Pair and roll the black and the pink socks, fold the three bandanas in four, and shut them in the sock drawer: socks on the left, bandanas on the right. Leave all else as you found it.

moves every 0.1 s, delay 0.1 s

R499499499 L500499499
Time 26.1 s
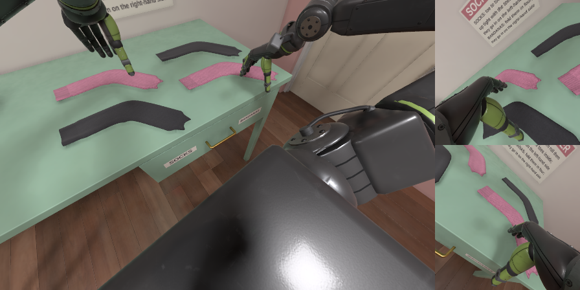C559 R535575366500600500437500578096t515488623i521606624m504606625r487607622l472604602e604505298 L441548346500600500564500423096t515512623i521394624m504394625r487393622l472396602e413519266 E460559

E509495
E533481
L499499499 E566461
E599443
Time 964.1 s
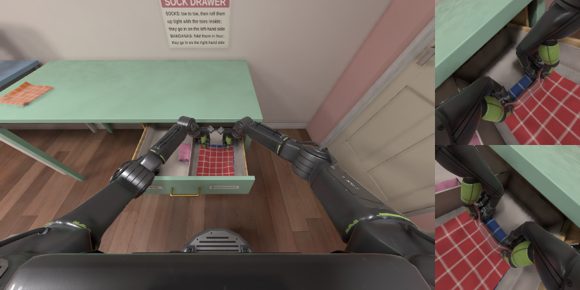C552 R516658374490596472468523592003t516539624i521557625m504557625r487557622l472559610e571586304 L487658374511596472467477408001t516461624i522444626m504445625r487446621l472443610e440598297 E500552

R498500502506501502500i500504500r500507501 L501500503506499498500t500506500i500494500m500495500r500493500l500493500
R499501502508501502500t500496500i500505500m500504500r500506500l500506500e507502497 L501500503508499497500t500505501i500495501m500495501r500493500l500493500
R499500503510501503500t500495500i500505500m500505500r500506500l500506500 L501501503509499497500t501505501i500495501m500495501r500494500l500493500
R500499504510501504500i500505500 L501500504510499497500m500496500
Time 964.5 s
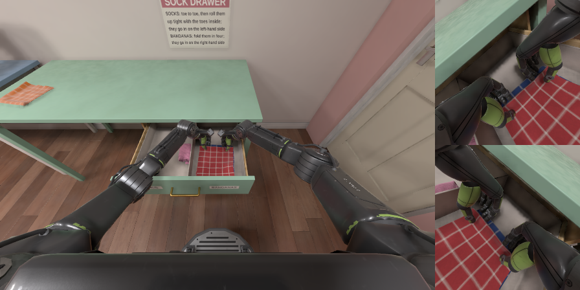C552 R515660376486597482469513594021t515529624i521564625m504565625r487565622l473567609e573588303 L488659376514597483468488406022t514472624i521435625m504435625r487435621l472433609e438601295 E500552

R500500505509501504500 L500500505510499497500
R500499508509500503500 L499499508509500497500
R500499511508500502500 L499498511508500497500
R501495512507500502500 L500495512507500497500
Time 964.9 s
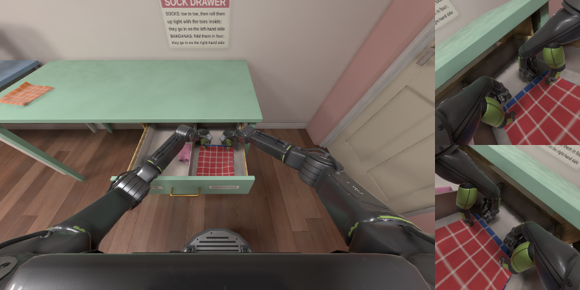C552 R514660379481598496469498595030t514525624i521569625m504569625r487569622l473571609e576590301 L488660380519598497469503405030t515476625i521431626m504431625r487431621l473429609e436604291 E500552

R500491510506500502500 L500491510506500498500
R501487505505501502500 L500487505505500499500
R500484500503500501500 L499484500503500499500
R501484495502500501500 L499484495502500499500
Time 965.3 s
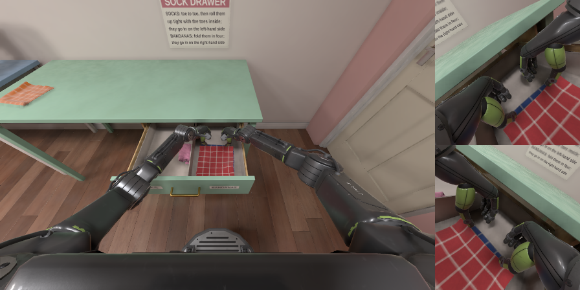C552 R514658384479598504470489595030t514524624i521569625m504569625r487569622l473571609e576590300 L488658384521598505469511406030t515476625i521431626m504431625r487431621l473429609e436604291 E500552

R500484493 L499484493r500499500
R501485492501500500500 L499486492501500500500
R500485491 L499486491
R501486490501500500500 L499486490
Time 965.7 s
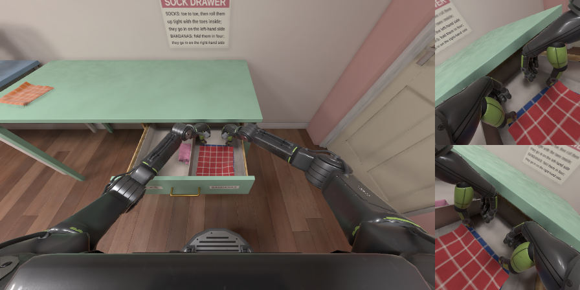C552 R515650382478597508470486594030t514524624i521569625m504569625r487569622l473571609e581590299 L488650382522597508469515406030t515476625i521431626m504431625r487430621l473429609e432605289 E500552

R501486490m500501500r500501500l500501500 L499486491501500500500l500499500e490500497
R502486491 L499486491
R501486491e510494499 L499486490
R500486491501500501500 L499486490500500499500
